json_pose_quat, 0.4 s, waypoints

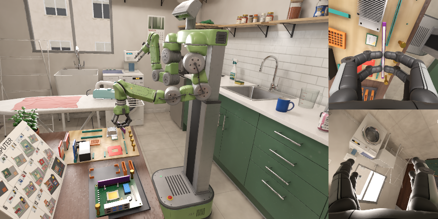R 221 -632 1229, 24 -75 -62, 74 56 -39, 126, tips 18 -74 147, 18 74 147, -18 74 147, -18 -74 147. L 476 78 851, 1 0 -100, -97 -24 -1, 1, tips 18 8 131, 18 -9 131, -18 -9 131, -18 9 131. Base. Camera 557 1222 1381, -28 -90 -34, -96 28 4
{"right": {"position": [0.221, -0.632, 1.229], "rotation": [0.276, 0.327, 0.838, -0.338], "gripper": 0.126, "thumb": [0.018, -0.074, 0.147], "index": [0.018, 0.074, 0.147], "middle": [-0.018, 0.074, 0.147], "ring": [-0.018, -0.074, 0.147]}, "left": {"position": [0.476, 0.078, 0.851], "rotation": [0.001, -0.789, 0.615, -0.003], "gripper": 0.001, "thumb": [0.018, 0.008, 0.131], "index": [0.018, -0.009, 0.131], "middle": [-0.018, -0.009, 0.131], "ring": [-0.018, 0.009, 0.131]}, "base": [0.000, 0.000, 0.000]}

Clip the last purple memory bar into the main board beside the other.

{"right": {"position": [0.221, -0.633, 1.228]}, "left": {"position": [0.496, 0.211, 0.873], "rotation": [0.002, -0.907, 0.421, 0.000], "gripper": 0.000, "thumb": [0.018, -0.004, 0.122], "index": [0.018, 0.010, 0.117], "middle": [-0.018, 0.010, 0.117], "ring": [-0.018, -0.011, 0.117]}}
